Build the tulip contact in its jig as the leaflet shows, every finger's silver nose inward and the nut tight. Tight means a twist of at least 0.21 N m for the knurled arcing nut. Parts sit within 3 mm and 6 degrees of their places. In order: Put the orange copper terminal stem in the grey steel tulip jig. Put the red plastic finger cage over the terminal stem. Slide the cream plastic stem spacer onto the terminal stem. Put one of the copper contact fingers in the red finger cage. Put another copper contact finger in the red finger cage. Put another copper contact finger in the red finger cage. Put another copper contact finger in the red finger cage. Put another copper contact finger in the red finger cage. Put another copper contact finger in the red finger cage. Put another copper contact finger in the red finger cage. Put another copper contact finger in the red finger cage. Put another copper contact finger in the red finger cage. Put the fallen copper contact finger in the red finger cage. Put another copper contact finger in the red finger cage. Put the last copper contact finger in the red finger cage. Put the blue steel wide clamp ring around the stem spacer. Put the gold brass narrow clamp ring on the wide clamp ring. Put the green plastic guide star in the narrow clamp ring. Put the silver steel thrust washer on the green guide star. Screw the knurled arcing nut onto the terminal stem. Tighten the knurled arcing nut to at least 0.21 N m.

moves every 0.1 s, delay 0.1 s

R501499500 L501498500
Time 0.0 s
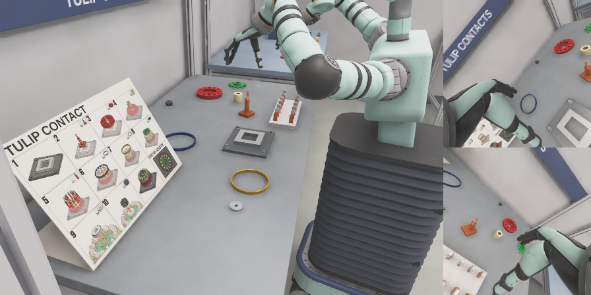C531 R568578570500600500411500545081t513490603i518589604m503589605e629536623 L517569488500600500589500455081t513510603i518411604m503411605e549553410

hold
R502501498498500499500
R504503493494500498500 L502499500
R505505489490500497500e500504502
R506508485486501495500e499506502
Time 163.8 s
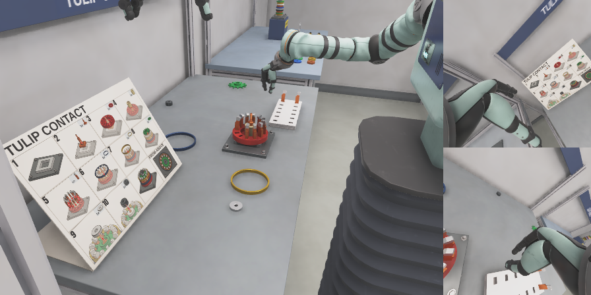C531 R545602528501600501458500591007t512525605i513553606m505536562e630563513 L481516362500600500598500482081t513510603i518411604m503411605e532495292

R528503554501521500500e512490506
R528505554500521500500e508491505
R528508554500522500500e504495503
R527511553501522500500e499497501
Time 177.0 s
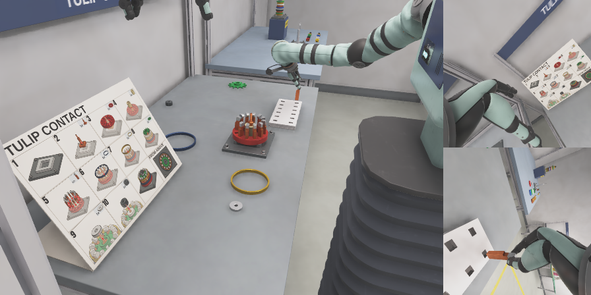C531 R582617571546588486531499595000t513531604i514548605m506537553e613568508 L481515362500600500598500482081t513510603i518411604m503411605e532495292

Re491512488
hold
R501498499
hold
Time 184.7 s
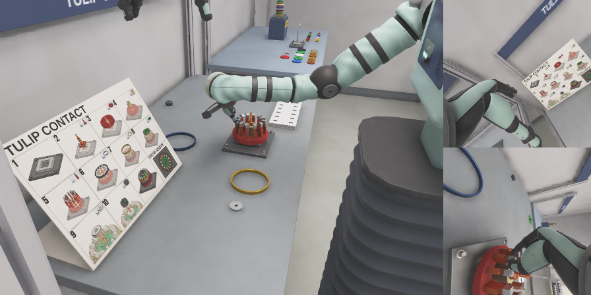C531 R511616490545588514480495598005t513527605i514552606m506537557e571573460 L481516361500600500598500482081t513510603i518411604m503411605e532495292

R491483498m500499504
R492479499
R494480499
R498486500m499500502
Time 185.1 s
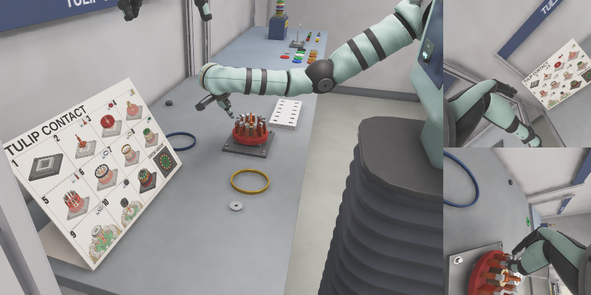C531 R506609489545588514480495598006t513526605i513552606m506536561e567569459 L481516361500600500598500482081t513510603i518411604m503411605e532495292

R501492501
Rm500501501
Rm500501501
R502499500
hold
R498492500500498500500t500496500i500505500 L500496507
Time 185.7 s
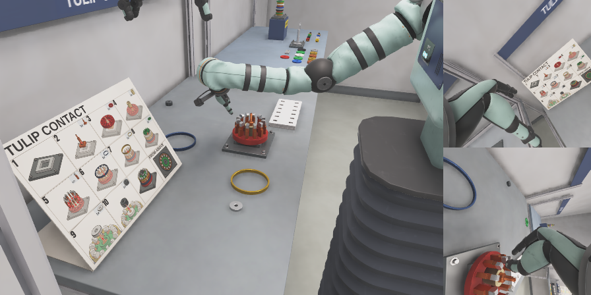C531 R506607489545588514480495598006t513526605i513552606m505537562e567569459 L481516361500600500598500482081t513510603i518411604m503411605e532495292

R491481500499496502500t500490500i500510500 L496493519500499500500
R483468500498493505500t500485500i500515500e492488508 L492491534500497500500
R476456501497489507500t500482500i500518500 L488490547500496500500
R473449501495484508500t500483500i500517500 L486493556500495500500
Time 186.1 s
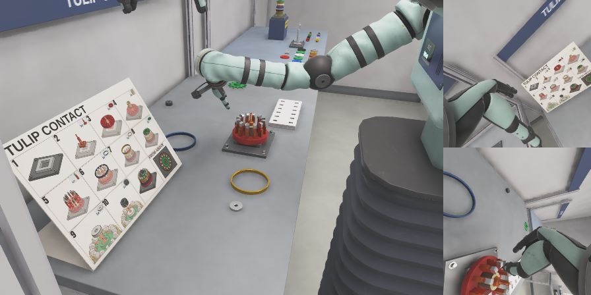C531 R500597488540590516471495596022t513516605i513563606m505537563e564564462 L478513371501600500599499485081t513510603i518411604m503411605e524492305

R472446500494482510500i500511499 L486498559500493501500
R472445499493480511500 L486506558500493501500
R472445500492479511500e490474520 L487516555500493501500
R472445500491479510500e488468521 L488525551500493501500
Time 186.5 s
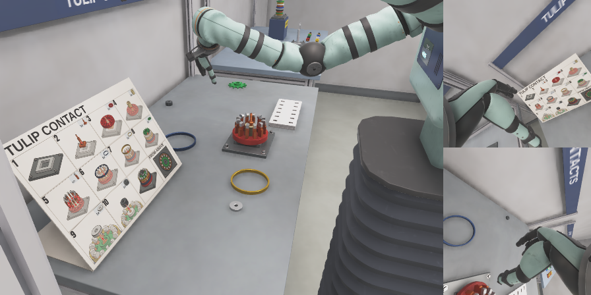C531 R486574489521596516446498584043t513502605i513577605m505537563e560555468 L471515397502600499600498495081t513510603i518411604m503410605e517491330

R471444499491480509500e487461518 L489533547501494501500
R471446500491481508500 L489540543501495502500
R471446500491483507500 L490545538501496502500
R475452499492487506500 L492548533501497501500
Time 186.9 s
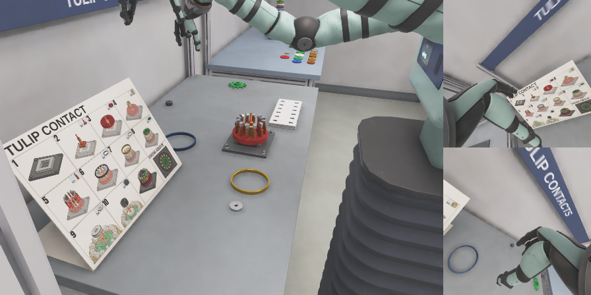C531 R472550489505600507423500564043t513501605i513577605m505537563e554536474 L465531418502600499600499504081t513510603i518411604m503410605e515499351

R481462499494491504500 L493549530501498501500
R488476499497495502500 L495545525501498501500
R497489499 L497537518
R502496499500500501500 L498524511
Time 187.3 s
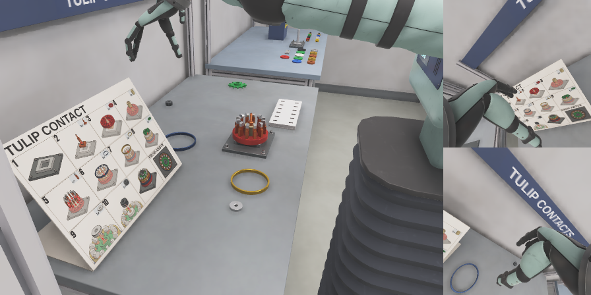C531 R464537488501600500416501555043t513501605i513577605m505537563e551522473 L462551430502600500600498508081t513510603i518411604m503410605e516510364

L500510504
hold
R502499499
hold
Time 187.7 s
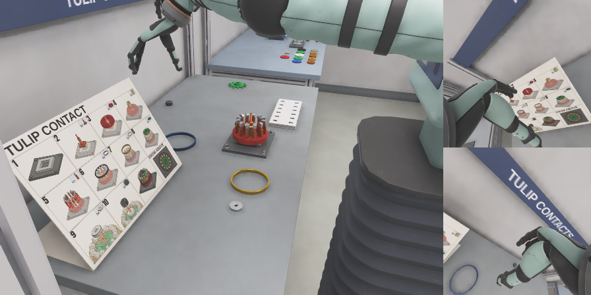C531 R464536488500600500416500555043t513501605i513577605m505537563e552522473 L462556433501600500600499508081t513510603i518411604m503410605e517512365

hold
hold
hold
R502499498 L502497498
R502499497
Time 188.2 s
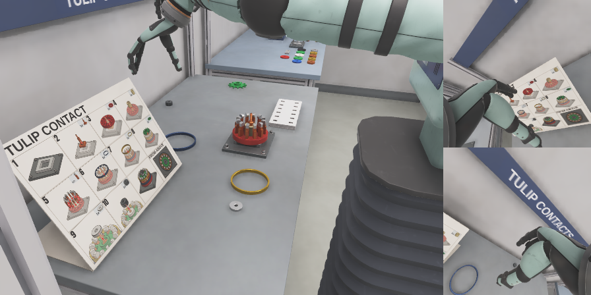C531 R464536488500600500416500555043t513501605i513577605m505537563e552522473 L462556433501600500600499508081t513510603i518411604m503410605e516512365

hold
hold
hold
B500498501
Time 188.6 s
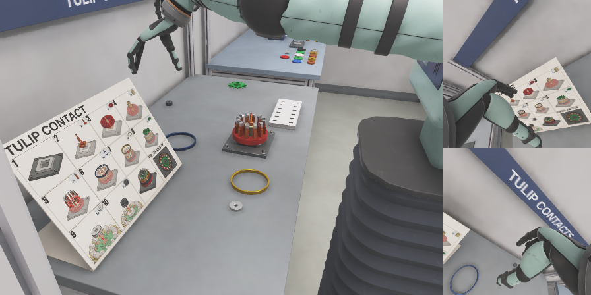C531 R463537488500600500416500555043t513501605i513577605m505537563e551522473 L462556432501600500600499508081t513510603i518411604m503410605e516512365

B499493504
B498485509
B497476514
B495468519
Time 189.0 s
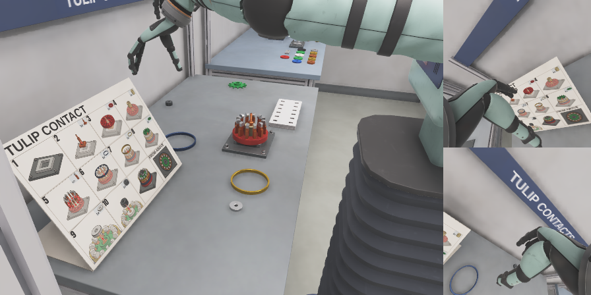C531 R463536488500600501415500553043t513501605i513577605m505537563e552523477 L463556433501600501599499510081t513510603i518411604m503410605e520512368

B494461524
B494454528
B494447532
B493443535
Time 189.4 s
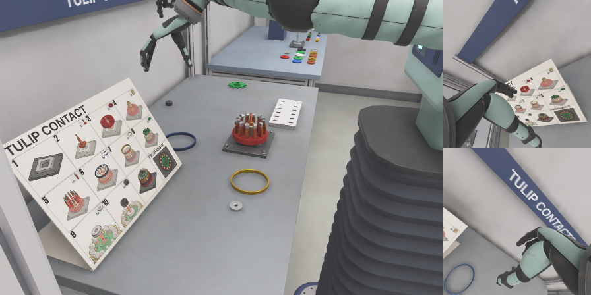C531 R465536495500600500411500545043t513501605i513577605m505537563e554523490 L469555439501600501598499519081t513510603i518411604m503410605e531512379

B493439537
B493435538
B492432540
B492431541
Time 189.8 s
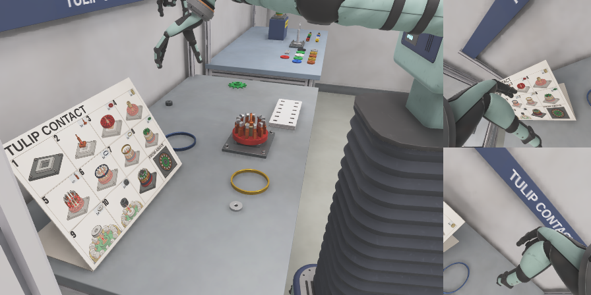C531 R464537503500600500406500534043t513501605i513577605m505537563e554522508 L475556448501600501595499530081t513510603i518411604m503410605e544512396

B492432541
B492433540
B493435539
B493438537
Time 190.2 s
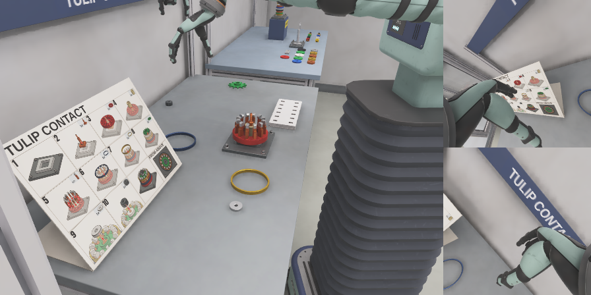C531 R464536512500600500403500522043t513501605i513577605m505537563e551522527 L481555459501600501591499542081t513510603i518411604m503410605e556512415

B493442535
R502498498 B494448532
B494454528
B495461523
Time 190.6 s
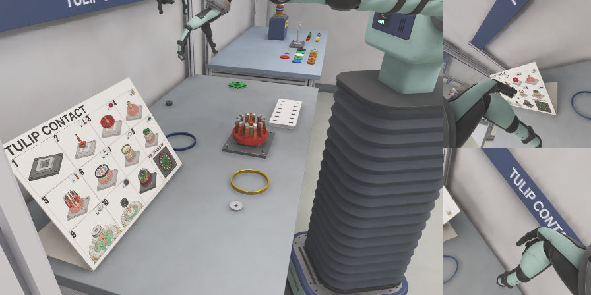C531 R462537518500600500401500513043t513501605i513577605m505537563e548522542 L485556468501600501586499551081t513510603i518411604m503410605e563512430

B496469519
B497476514
B498484509
B499493504
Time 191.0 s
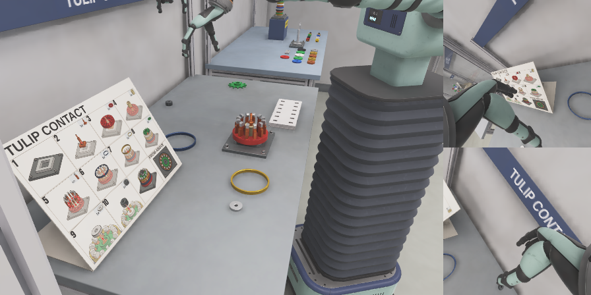C531 R461537521500600500400500508043t513501605i513577605m505537563e545522549 L486556472501600501584499555081t513510603i518411604m503410605e566512438

hold
hold
hold
hold
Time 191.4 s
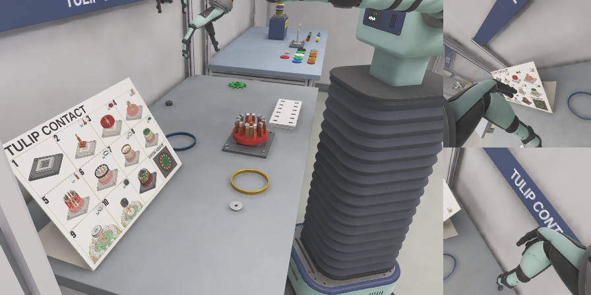C531 R461536520500600500400500508043t513501605i513577605m505537563e545522550 L486556471501600501584499555081t513510603i518411604m503410605e566512438

hold
hold
hold
hold
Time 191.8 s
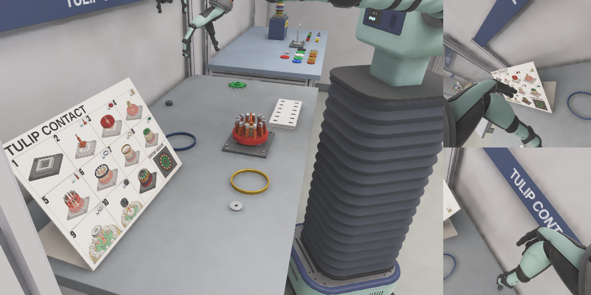C531 R461537521500600500400500508043t513501605i513577605m505537563e545523550 L486556472501600501584499555081t513510603i518411604m503410605e566512439

hold
R503499499 L502499499
R502502500e500502498 L502502500e499507502
R502507501e500508497 L502507500e498515501
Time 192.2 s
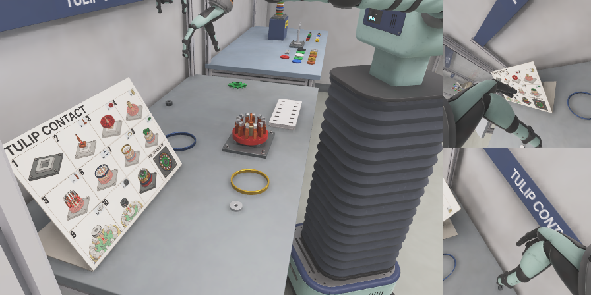C531 R461537521500600500400500508043t513501605i513577605m505537563e545523550 L486556471501600501584499555081t513510603i518411604m503410605e566513438

R502512501e499514496 L502512500e498521501
R502515500e499518497 L501515500e498523501
R502520499e498522497 L501520500e497526500
R502522499e498525497 L501522500e497527500
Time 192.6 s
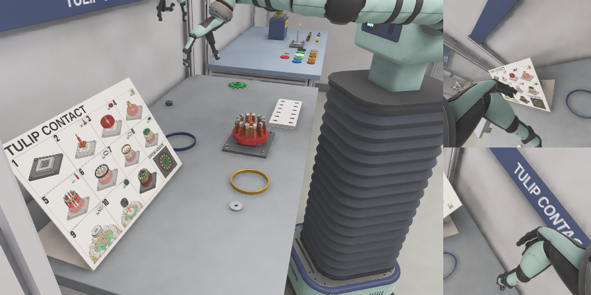C531 R461545521500600500400500508043t513501605i513577605m505537563e545532549 L486564471501600501584499555081t513510603i518411604m503410605e565523438

R502520500e497523497 L502519499e497525499
R502515500e497519498 L502514499e497520499
R503515500e497519498 L502515500e497520500
R503514500e497518497 L502514500e496520500
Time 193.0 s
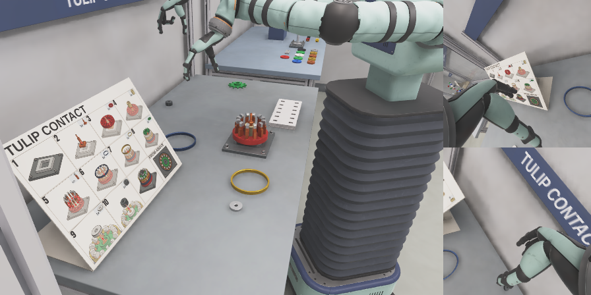C531 R461554521500600500400500508043t513501605i513577605m505537563e544543548 L486573471501600501584499555081t513510603i518411604m503410605e564533436

R502514500e497517497 L502514500e496520500
R502514500e497517498 L502514500500500499500e496519500
R502513500500500499500e496517498 L501513500e496517499
R502518500e496523497 L501518500e495523498
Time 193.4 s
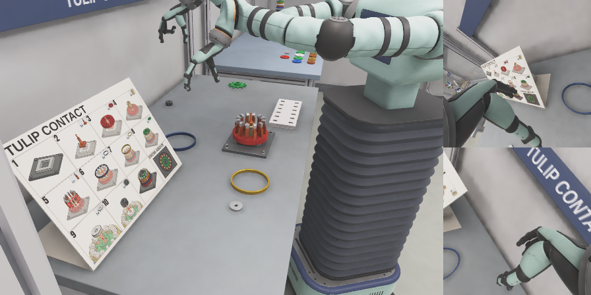C531 R461561521501600500400501508043t513501605i513577605m505537563e543552547 L486580471501600501584498555081t513510603i518411604m503410605e563541435

R501519500e496526496 L502520500e495526497
R501519500e496526496 L501519500e495525496
R502520500e496527497 L501520500e495525497
R502519500e496526497 L502519500e495524497
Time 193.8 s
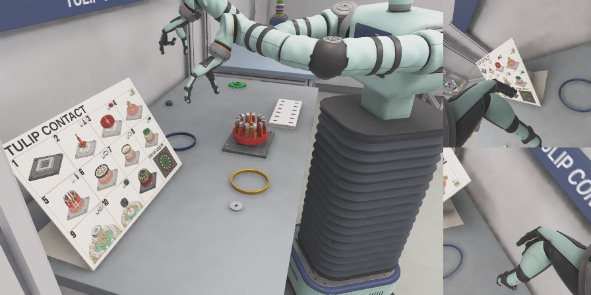C531 R460571521501600500400501508043t513501605i513577605m505537563e541566546 L486590471502600501584498555081t513510603i518411604m503410605e561552433

R502517500e495524496 L502517500e494523497
R502518500e495525495 L502518500e494524497
R502518500e495525495 L502518500e494524497
R502518500e495525495 L501518499e494523497
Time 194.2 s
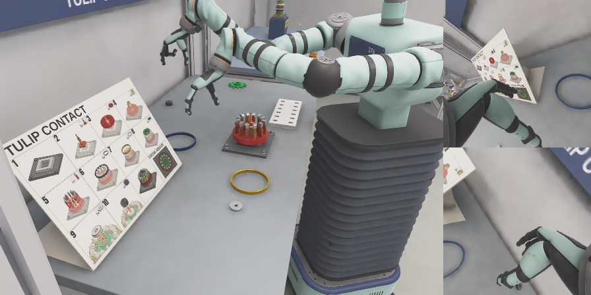C531 R460580521501600500400501508043t513501605i513577605m505537563e539578543 L486599471501600501584498555081t513510603i518411604m503410605e558563431

R502517500e495524494 L501517500e494523497
R502517500e495524494 L502517500e493523497
R502517500e495524494 L502517500e493522496
R502518500e495525493 L502517500e493522496
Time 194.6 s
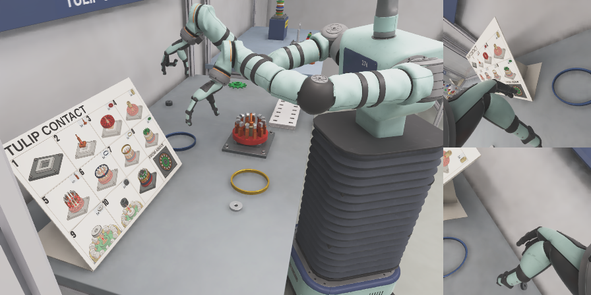C531 R460588521501600500400501508043t513501605i513577605m505537563e537590540 L486607471501600501584498555081t513510603i518411604m503410605e555572428

R502517500e495525492 L501517500e493522496
R502517500e495525491 L501517500e492522496
R502517500e495525489 L502517500e492522496
R502515500e495524488 L502515500e492520495
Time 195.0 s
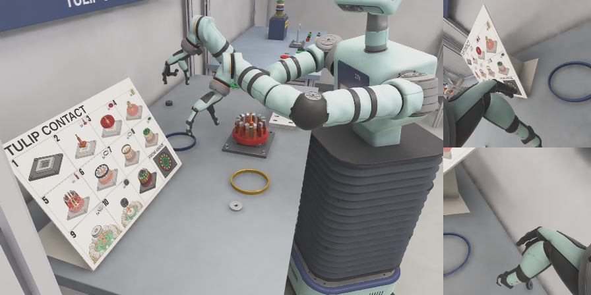C531 R461597521501600500400501508043t513501605i513577605m505537563e536602536 L486616471501600501584498555081t513510603i518411604m503410605e552582426

R502511500e494521487 L502512500e491517495
R502506501e495516487 L502507501500500501500e493512496
R503502500501500501500e499508490 L502502501e496505498
R504498500e501501495 L503498501e499500500
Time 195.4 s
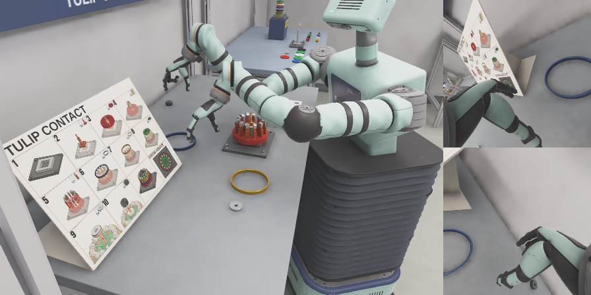C531 R461601521500600500400500508043t513501605i513577605m505537563e534609529 L486620471500600501584499555081t513510603i518411604m503410605e549586423

hold
R502500501
hold
hold
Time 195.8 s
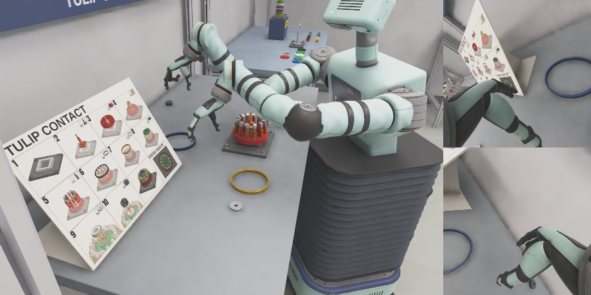C531 R461600521500600500400500508043t513501605i513577605m505537563e535609529 L486619471500600501584499555081t513510603i518411604m503410605e550585423

hold
Li499500500m500508500
Li497500500m500529494
Li496500500m501547476
